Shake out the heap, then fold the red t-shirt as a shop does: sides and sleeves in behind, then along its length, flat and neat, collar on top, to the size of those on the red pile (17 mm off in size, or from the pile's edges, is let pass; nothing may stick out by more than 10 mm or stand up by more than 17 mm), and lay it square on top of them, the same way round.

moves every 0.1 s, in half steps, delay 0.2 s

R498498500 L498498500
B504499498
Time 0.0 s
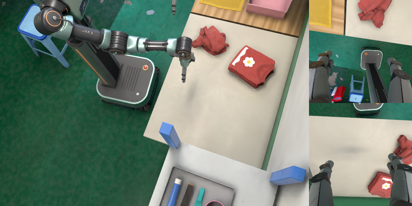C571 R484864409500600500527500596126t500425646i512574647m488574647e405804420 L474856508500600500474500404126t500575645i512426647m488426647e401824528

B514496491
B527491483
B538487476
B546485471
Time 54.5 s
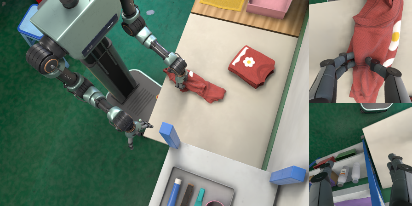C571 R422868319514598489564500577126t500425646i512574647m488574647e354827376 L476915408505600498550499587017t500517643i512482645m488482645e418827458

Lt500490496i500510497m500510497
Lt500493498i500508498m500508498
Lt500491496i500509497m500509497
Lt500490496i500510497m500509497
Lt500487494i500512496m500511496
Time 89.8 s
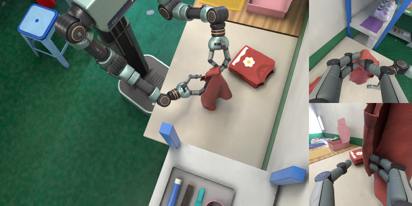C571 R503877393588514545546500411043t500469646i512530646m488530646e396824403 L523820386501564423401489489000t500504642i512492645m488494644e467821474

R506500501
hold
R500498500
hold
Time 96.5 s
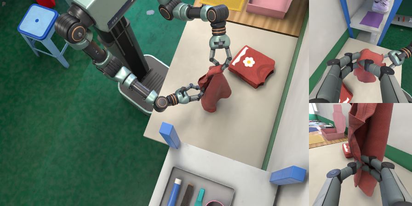C571 R501870379587531539546482413000t500496642i512508644m488508645e391825402 L525819388505567426400509501000t500504642i512492645m488494644e468820473

R485464469481500507500 L505496505505510483500
R487462469479500505500 L503494505503510484500
R488462472479502505500 L503494507503510484500
R490462474481502505500 L505494507505510483500
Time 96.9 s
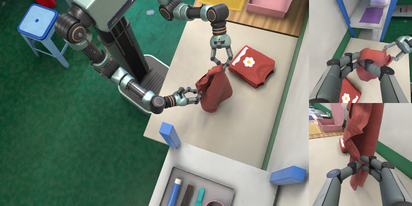C571 R498863371585540534547472416000t500496642i512508644m488508645e387826401 L527818388508569428403521509000t500505642i512492645m488494644e468820472

R490462474481500505500 L505494505505510483500
R492460472481500505500 L503494505503510484500
R492458472481500507500 L503494505503510484500
R494458477481500507500m500485493 L505496505505508485500
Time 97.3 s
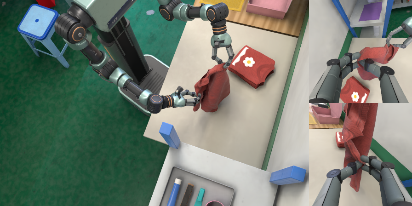C571 R496855365583548527548462421000t500496642i512508644m488508645e385826400 L528817389511570429407533517000t500505642i512492645m488494644e468819472

R493458479479500505500 L505494505505508485500
R495456479479500505500 L503494507505510485500
R496454477481500505500 L503494507503510482500
R497454479481500505500 L505496505503510482500
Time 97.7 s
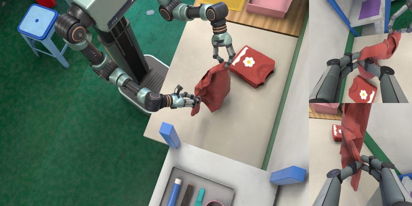C571 R494847359581555519550453427000t500496642i512508644m488508645e386826398 L530817390514570430413542525000t500505642i512492645m488494644e468819471

R497454479481500507500 L505496505505510485500
R501450480479500507500 L505494505505510485500
R501452482481500505500 L505494507505510485500
R501448484481502505500 L505496507505510483500
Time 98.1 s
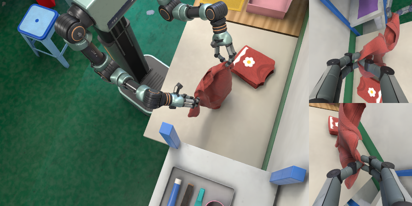C571 R494837354578561511552445434000t500496642i512507644m488508645e389825396 L531816391517570431421552532000t500505642i512492645m488494644e468819471

R503448484479502507500 L503496507503510482500
R504448487479500507500 L503494505503510484500
R506448487481500505500 L505494505505510485500
R506450489483500505500 L505494505505508485500
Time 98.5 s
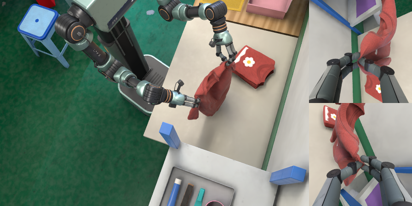C571 R495827350575566501554438443000t500496642i512507644m488508645e395823396 L532815391521570431430560539000t500505642i512492645m488494644e467819471

R506456491483500505500 L503496505502508486500
R505464495487500504500 L501496504502506490500
R502474498491500503500 L499496504501504494500
R500484500494500501500 L500496502501502496500
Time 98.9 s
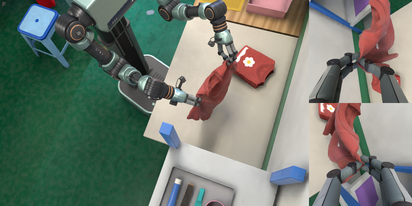C571 R496817347573568492557434451000t500496642i512507644m488508645e403821396 L534815392524569432440566545000t500505642i512492645m488494644e467820471

R500492500 L498498502
hold
hold
R498498502
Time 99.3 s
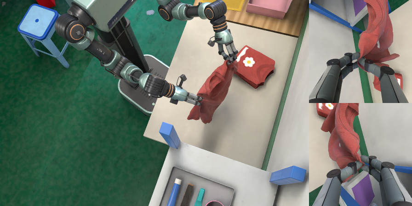C571 R497815347572569490558433453000t500496642i512507644m488508645e406819396 L534815392525569432442567546000t500505642i512492645m488494644e467820471

hold
hold
hold
hold
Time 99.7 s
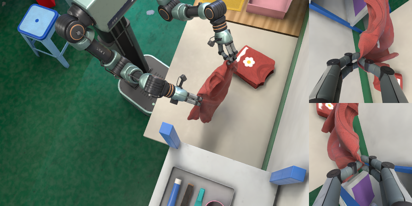C571 R497815346572569490558433453000t500496642i512507644m488508645e406819396 L534815392525569432442567546000t500505642i512492645m488494644e467820471

hold
hold
hold
hold
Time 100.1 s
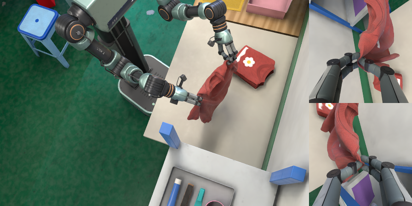C571 R497815347572569490558433453000t500496642i512507644m488508645e406819396 L534815392525569432442567546000t500505642i512492645m488494644e467820471

hold
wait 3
R498496502 L500496502502504498500
R498494500500496502500 L502494502502508498500
R498492498499492504500 L504492503504516499500
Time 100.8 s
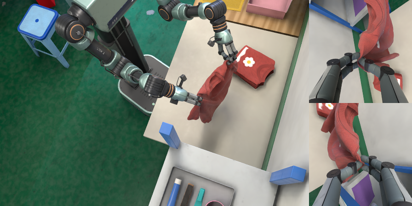C571 R497815347572569490558433453000t500496642i512507644m488508645e406819396 L534815392525569432442567546000t500505642i512492645m488494644e467820471

R501490496499490506500 L504490501506522499500
R503488496499486508500 L506488501508526499500
R501486494496484510500 L506488499508530499500
R501484494496484510500 L506484499508534499500
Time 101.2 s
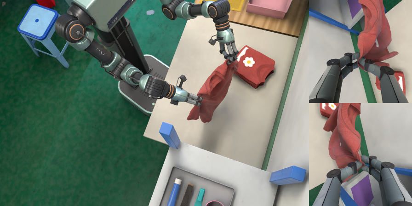C571 R497814346570571493562434456000t500496642i512507644m488508645e407818393 L535813392518571432448566555000t500505642i512492645m488494644e473818472

R501486494499486508500 L506484501508532499500
R499486496499486508500 L506484503508530499500
R499488496499488508500 L504488501508524499500
R498490498499490506500 L502490500506516499500
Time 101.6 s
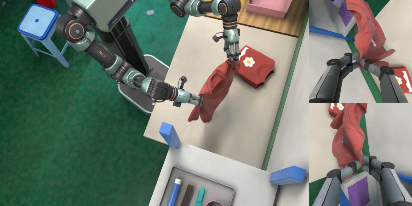C571 R498811345566575500570438465000t500496642i512507644m488508645e410815386 L536811392503575434463562569000t500504642i512492645m488494644e484813472

R498494500 L500494502502510498500
hold
L498498502500502500500
hold
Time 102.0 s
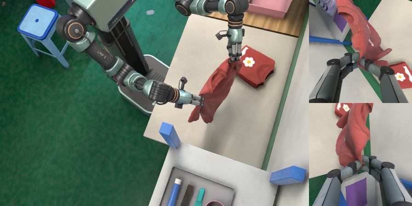C571 R498810344562578504575441470000t500496642i512507644m488508645e412812382 L537810392495578437473559576000t500504642i512492645m488494644e489809470

hold
hold
hold
hold
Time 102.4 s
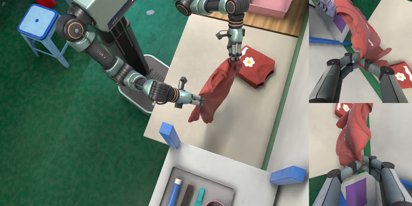C571 R498810344563578504575441470000t500496642i512507644m488508645e412812382 L537810392494578438474559576000t500504642i512492645m488494644e489809470

hold
hold
hold
hold
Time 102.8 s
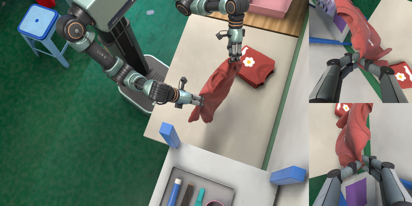C571 R498810344563578504575441470000t500496642i512507644m488508645e412812382 L537810392494578438474559576000t500504642i512492645m488494644e489809470

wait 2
R540458468 L540458468
R573426439 L574426441
R561438447 L563438451
R515488484 L518488487
R454536535 L456538535
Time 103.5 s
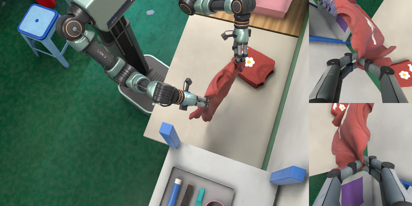C571 R505802338563578504575441470000t500496642i512507644m488508645e419804375 L544802386494578437474559576000t500504642i512492645m488494644e496800464

R407572576 L407572574
R397580585 L395580582
R439544549 L439542549
R498506502 L495506503
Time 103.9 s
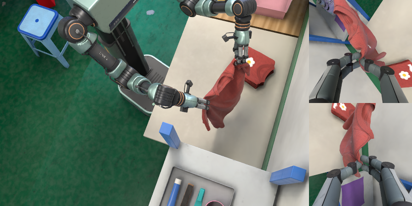C571 R500809341562578504575441470000t500496642i512507644m488508645e414811381 L540809390494578438473559576000t500504642i512492645m488494644e491807469

R561456451500498502500 L561458451
R600420419 L600420419
R568440444 L568440444
R482510513 L481508515
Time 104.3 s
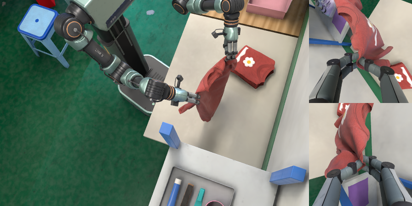C571 R497810345563578503575441471000t500496642i512507644m488508645e412812382 L536810393494578437474560576000t500504642i512492645m488494644e489809470

R405570576 L405570576
R430532555 L430532555
R516460486 L516462488
R589420429 L591420430
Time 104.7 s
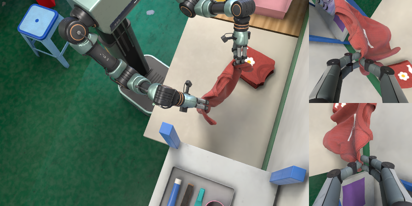C571 R499811342562578504576442471000t500496642i512507644m488508645e412812382 L539811390494578438473559577000t500504642i512492645m488494644e489809470

R558478453 L558478453
R479548515 L479546515
R440554547 L440554547
R451508541 L451508541
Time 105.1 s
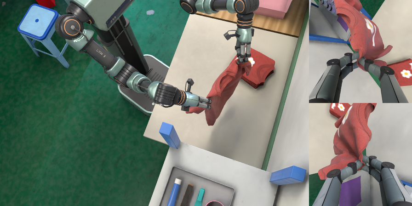C571 R506803337562578504576441471000t500496642i512507644m488508645e419803376 L545802385494578438474559576000t500504642i512492645m488494644e496800464

L476490520
hold
hold
hold
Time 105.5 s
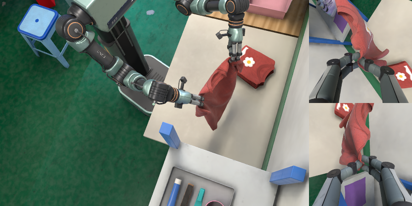C571 R497808344563578503575440471000t500496642i512507644m488508645e413812382 L537808392495578437474560576000t500504642i512492645m488494644e490809470

hold
hold
R488492510 L489492508
R489492508 L489492508
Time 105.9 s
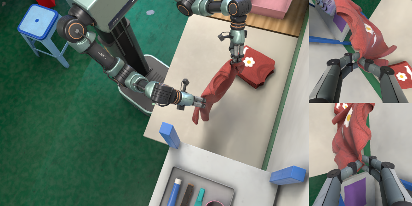C571 R500810342562578504576441471000t500496642i512507644m488508645e413811381 L539810390494578438473559576000t500504642i512492645m488494644e490808469

R493494505 L493494507
R496496501
hold
hold
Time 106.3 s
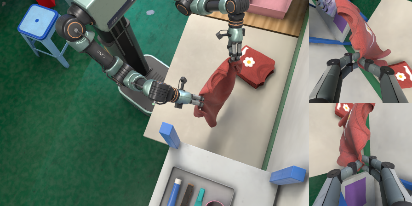C571 R498809344563578504575441471000t500496642i512507644m488508645e413812382 L537809392494578437474559576000t500504642i512492645m488494644e490809470

hold
hold
hold
hold
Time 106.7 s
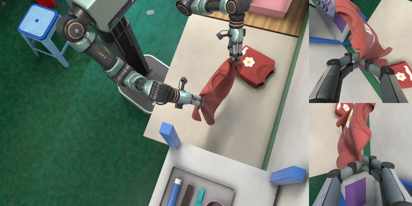C571 R498809343562578504576441471000t500496642i512507644m488508645e413812382 L538809392494578438474559576000t500504642i512492645m488494644e490809470

L498498502
hold
hold
R498498502
